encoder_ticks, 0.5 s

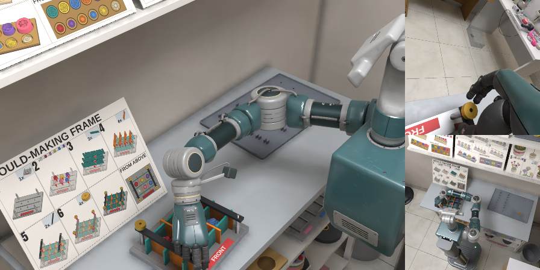R joints 82 -13 -87 81 109 -70 -51, 301 304 94, 1 -2 -100, -77 64 -2, 39, tips 15 19 125, 23 73 125, 6 74 125, -10 40 66, -21 39 59. Torso joints 667. Base. Camera -220 868 1034, 53 -59 -61, -75 -66 -1
2981,1899,1062,2965,3286,1252,1470,39,15,19,125,23,73,125,6,74,125,-10,40,66,-21,39,59,667,0,0,2048

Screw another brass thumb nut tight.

2973,1796,1080,2791,3358,1041,1130,32,15,22,124,24,71,125,6,72,126,-10,40,67,-21,39,60,667,0,0,2048
